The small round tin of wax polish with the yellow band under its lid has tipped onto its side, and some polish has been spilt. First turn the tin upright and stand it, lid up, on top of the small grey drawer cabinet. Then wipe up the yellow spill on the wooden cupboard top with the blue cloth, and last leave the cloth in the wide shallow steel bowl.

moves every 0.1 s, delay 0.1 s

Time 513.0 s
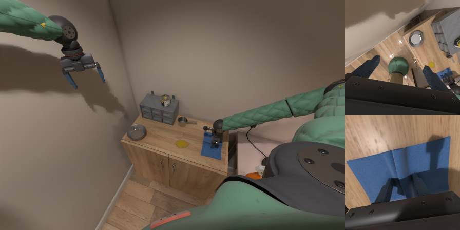C546 R575714375499600500529500596042e658570337 L401586378500600500590500544110e356479270

R500500498500500499490
R500501498500500499490
R499501498500500500490
R500500499500500500490
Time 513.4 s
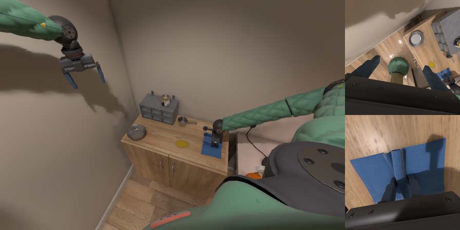C546 R575714375500600500529500596023e658570338 L401586378500600500590500544110e356479270

R500501499500500500490
R500501499500500500490
R500500498500500500493
R500501498500500500494
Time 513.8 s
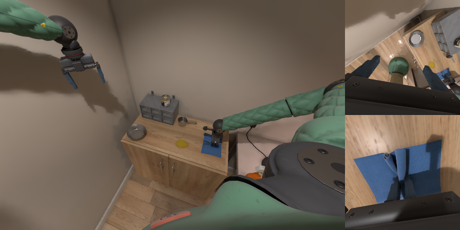C546 R575714375500600500529500596010e658570338 L401586378500600500590500544110e356479270

R500501498500500500495
R500501498500500500495
R500501498500500500495
hold
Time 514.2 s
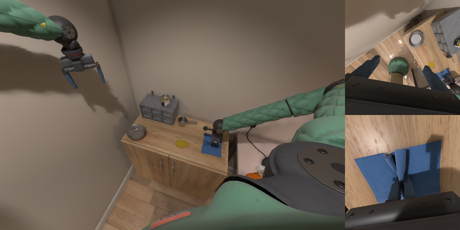C546 R575714375500600500529500596009e658570338 L401586378500600500590500544110e356479270

hold
R497501499
R487500501
R475500503
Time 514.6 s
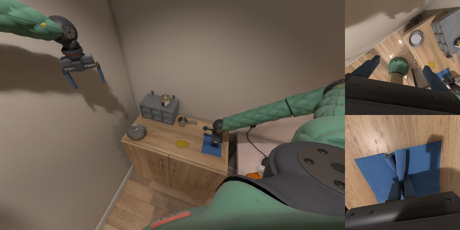C546 R573714375500600500529500596009e657571339 L401586378500600500590500544110e355479270

R460500506
R451500508
R445500509
R445499509
